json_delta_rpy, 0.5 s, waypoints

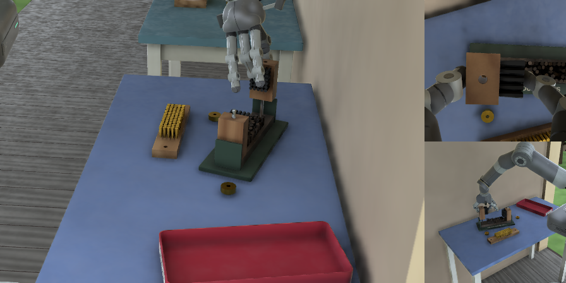R 710 166 162, 34 -20 -92, -46 -89 2, 59, tips 0 -43 176, 30 106 171, 0 39 178, -30 105 171. Camera 414 -1291 729, 11 88 -46, 99 -11 4

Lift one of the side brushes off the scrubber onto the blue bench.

{"arm": {"position": {"x": 2.4, "y": 6.9, "z": 80.1}, "rotation": {"roll": -0.1, "pitch": 0.2, "yaw": -0.1}, "grip": 0.29, "thumb": {"thumb_x": 0.0, "thumb_y": 21.3, "thumb_z": -4.8}, "index": {"index_x": 0.0, "index_y": -4.3, "index_z": 3.1}, "middle": {"middle_x": 0.0, "middle_y": -30.0, "middle_z": -8.9}, "ring": {"ring_x": 0.0, "ring_y": -10.3, "ring_z": 4.8}}}
